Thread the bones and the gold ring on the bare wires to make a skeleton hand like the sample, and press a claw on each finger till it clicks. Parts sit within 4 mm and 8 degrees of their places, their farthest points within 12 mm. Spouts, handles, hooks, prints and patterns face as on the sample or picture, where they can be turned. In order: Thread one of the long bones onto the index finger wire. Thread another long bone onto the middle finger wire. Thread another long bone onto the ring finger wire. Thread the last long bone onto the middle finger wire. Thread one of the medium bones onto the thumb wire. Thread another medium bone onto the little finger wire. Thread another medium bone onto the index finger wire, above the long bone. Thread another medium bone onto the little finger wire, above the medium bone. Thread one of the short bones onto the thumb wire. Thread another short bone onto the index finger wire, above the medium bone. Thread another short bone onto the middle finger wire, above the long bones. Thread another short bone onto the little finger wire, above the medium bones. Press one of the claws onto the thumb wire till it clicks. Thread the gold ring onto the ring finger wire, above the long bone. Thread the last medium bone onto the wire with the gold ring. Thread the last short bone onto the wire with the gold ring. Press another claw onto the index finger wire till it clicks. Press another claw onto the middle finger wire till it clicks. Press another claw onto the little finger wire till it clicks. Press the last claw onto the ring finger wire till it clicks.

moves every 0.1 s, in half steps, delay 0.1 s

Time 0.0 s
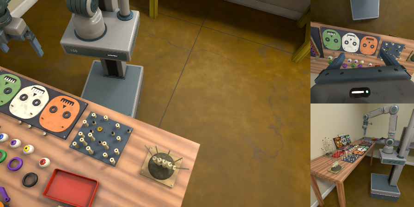C561 R393641373500600499599500488110e419563455

hold
B500500502
B500500506
B500500513
B500500520
B500500526
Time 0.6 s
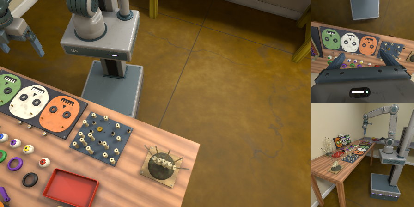C561 R394641373500600499599500489110e419563455

B500500532
B500500538
R503500500 B500500544
B500500549
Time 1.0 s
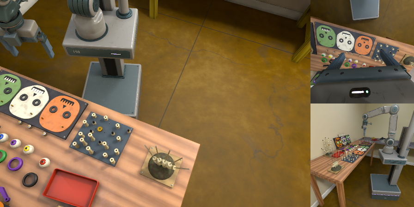C561 R404641371500600499600500498110e422563455

B500500554
B500500559
B500500563
B500500568
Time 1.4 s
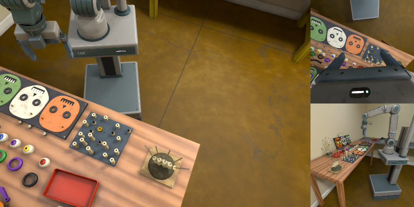C561 R418641369500600499599500511110e425563455

B500500572
B500500576
B500500579
B500500582
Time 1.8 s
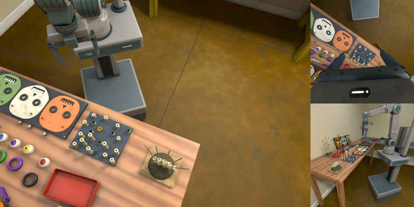C561 R440641370500600499595500531110e430563455

B500500585
B500500587
B500500589
B500500590
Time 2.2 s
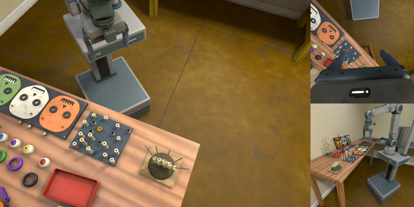C561 R468641378500600499584500555110e435563457

B500500590
R501500501 B500500590
B500500589
B500500589
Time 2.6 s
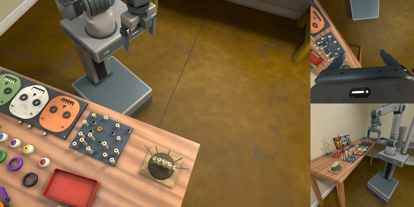C561 R492641393501600499567500575110e440563461

B500500588
B500500586
B500500584
B500500581
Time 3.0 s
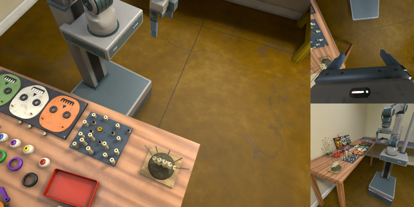C561 R512641414501600500546500589110e444563466

B500500578
B500500574
R500500497 B500500570
B500500566
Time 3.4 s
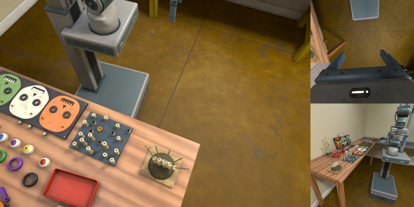C561 R524641435501600500524500597110e446563471

B500500561
B500500556
B500500551
B500500546
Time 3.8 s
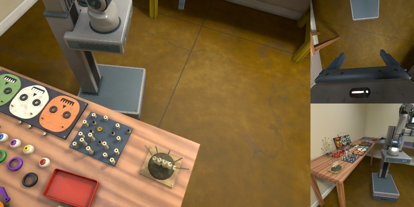C561 R530641452501600500508500600110e447563475

B500500540
B500500534
R499500499 B500500527
B500500521
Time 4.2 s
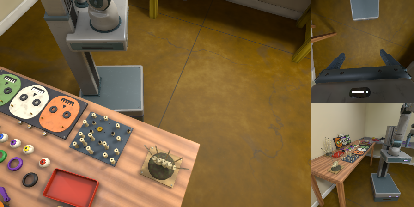C561 R532641467501600500494500600110e447563478

B500500515
R501500499 B500500510
B501500502
B506500491
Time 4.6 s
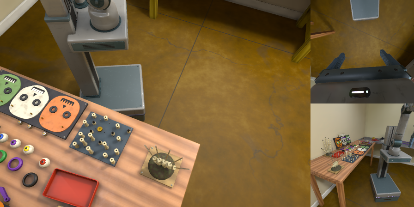C561 R533641472501600500489500599110e447563479

B515500477
R501500499 B525499462
B534498449
B542498439
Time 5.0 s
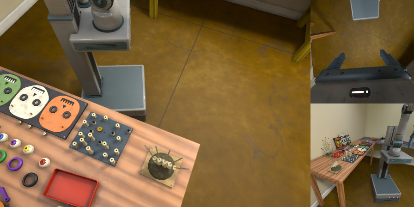C561 R538641467501600500495500600110e453563478

B548497432
R503502497 B552497426
B553496422
R500500497 B553496423
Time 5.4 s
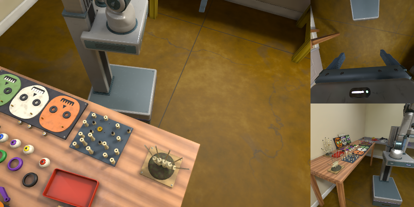C561 R553641445501600500514500599110e472563473

B552496424
B549496431
B544497438
B537498449
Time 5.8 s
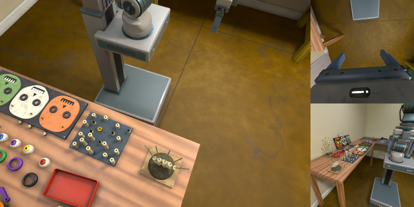C561 R564641417501600500536500593110e491563462

B528498461
B519499473
R497498503 B509499487
R499498504
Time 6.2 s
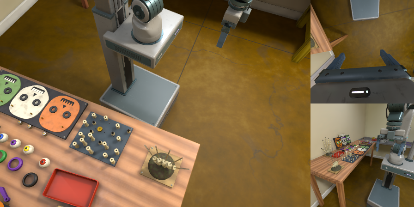C561 R568641400501600500547500588110e501563454

hold
hold
R501502499
hold
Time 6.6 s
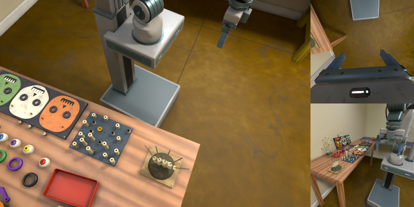C561 R568641400501600500547500588110e502563454

hold
B500500500
R498500496
R491498486497496500500
R479498469492488500500
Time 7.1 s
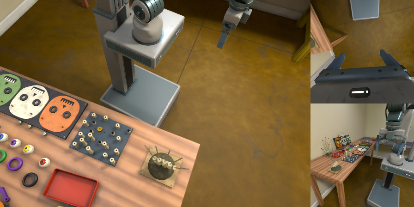C561 R568641400501600500547500588110e502563454

R466496451483482500500
R452494435477476503500
R438490420473468508500
R424484409469462512500
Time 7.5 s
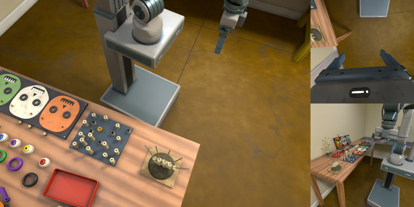C561 R562640390501599489537510593110e499563455

R407478403467456518500
R394472402464452524500e480500527
R384468404465450531500e482500533
R375462411466448539500e482500533
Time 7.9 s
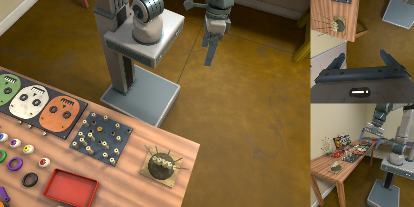C561 R543636370496594466504534594110e495562459

R371456421469446548500e483502536
R370452434470448555500e487502537
R374452447475450559500e491504538
R380452461480452561500e495504537
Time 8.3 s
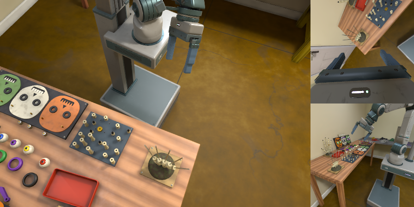C561 R517628353486580442457548577110e491563466

R388454473486458561500e498504537
R401458483490464560500e502504532
R415464491493468554500e504504528
R431470495497474547500e504504525
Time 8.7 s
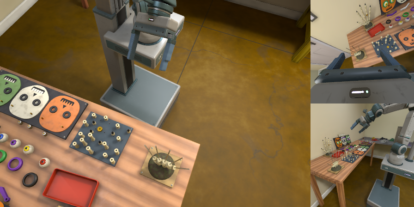C561 R494618347475564427420528552110e491564473

R445476500498480540500e506502520
R460482501499486530500e505502515
R476488502499490518500e503502511
R489494500500496508500
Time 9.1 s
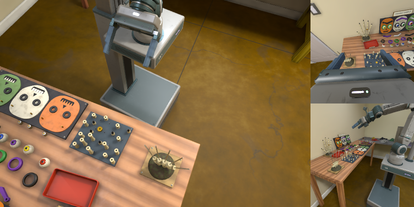C561 R482613346470554422408504538110e492564477

hold
hold
hold
R499502501500500500460
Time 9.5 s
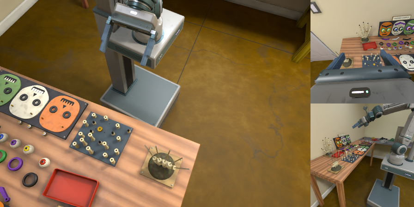C561 R481612346469553421407500536110e492564478

R494510497500500500460
R489524495501500499460
R477546489504500498460
R467564485506500497466
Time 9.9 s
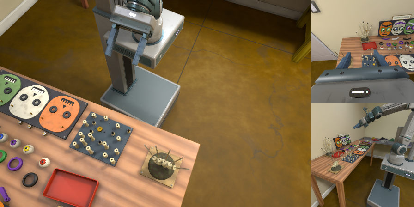C561 R479615346469553421407500536061e492564477

R458580480508500497500
R454588479508500497500
R454592479508500497500
R454590481507500496500
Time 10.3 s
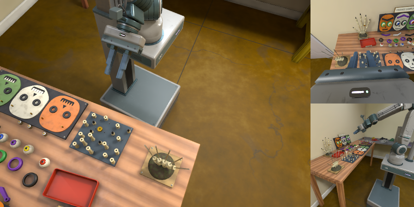C561 R471630341471558424407500536027e493563467

R460578481506500497500
R466566484506500497500
R470558485504500498500
R469560487504500498500
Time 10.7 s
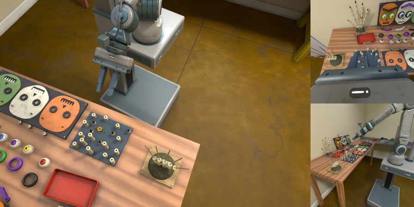C561 R463647337472562427407500536027e493563452

R468564484506500497500e473510441
R466568484506500497500
R457578481506500497500
R456588477506500497500
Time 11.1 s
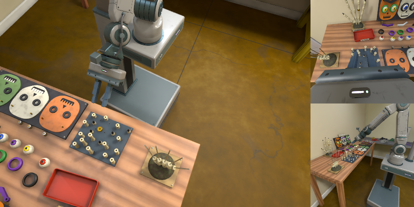C561 R456660334473566430407500536027e488565440

R456588477506500497500e418534433
R460582478506500497500e414538443
R468570481504500498500e425538454
R480556484503500500500e445534462
